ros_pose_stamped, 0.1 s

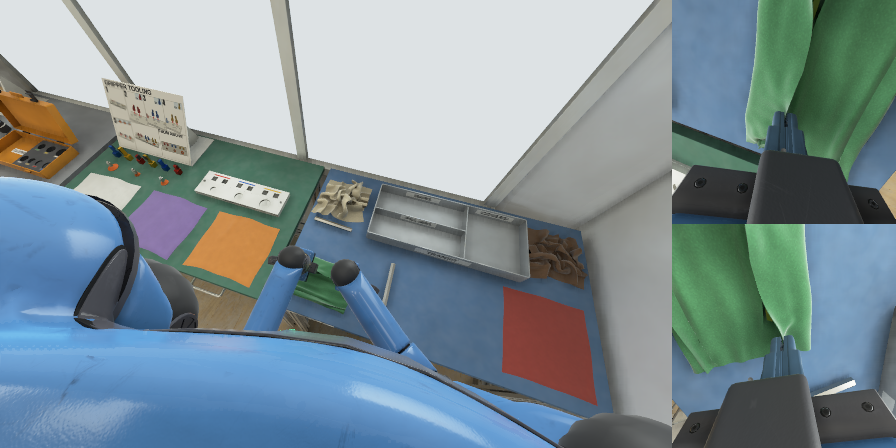R 379 62 49, 27 -1 -96, 96 -3 27, 2. L 378 206 48, 28 -1 -96, -96 2 -28, 2. Base. Camera 95 20 896, 49 15 -86, 29 -96 0
right_pose: {position: {x: 0.3794, y: 0.0617, z: 0.0488}, orientation: {x: 0.710, y: 0.691, z: 0.096, w: 0.098}}
right_gripper: {position: 0.0017}
left_pose: {position: {x: 0.3776, y: 0.2063, z: 0.0480}, orientation: {x: -0.692, y: 0.708, z: -0.103, w: 0.096}}
left_gripper: {position: 0.0017}
base: {forward: 0.0000, left: 0.0000, turn_left: 0.000}

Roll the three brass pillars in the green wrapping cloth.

right_pose: {position: {x: 0.3719, y: 0.0616, z: 0.0435}, orientation: {x: 0.708, y: 0.689, z: 0.106, w: 0.108}}
right_gripper: {position: 0.0000}
left_pose: {position: {x: 0.3701, y: 0.2063, z: 0.0427}, orientation: {x: -0.691, y: 0.707, z: -0.113, w: 0.105}}
left_gripper: {position: 0.0000}
base: {forward: 0.0000, left: -0.0001, turn_left: 0.000}
